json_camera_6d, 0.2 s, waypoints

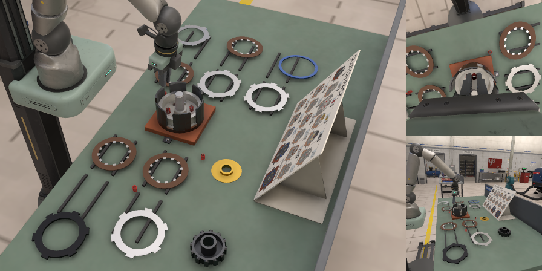R -117 -166 1595, -9 64 76, 52 -63 59, 11. Base. Camera 1178, -1 -69 -73
{"arm": {"position": [-0.117, -0.166, 1.595], "rotation": [-0.852, -0.446, 0.275, 0.516, -0.625, 0.586], "gripper": 0.011}, "base": [0.000, 0.000, 0.000]}

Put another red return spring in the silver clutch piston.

{"arm": {"position": [-0.099, -0.162, 1.593], "rotation": [-0.819, -0.483, 0.310, 0.567, -0.602, 0.562], "gripper": 0.007}, "base": [0.000, 0.000, 0.000]}
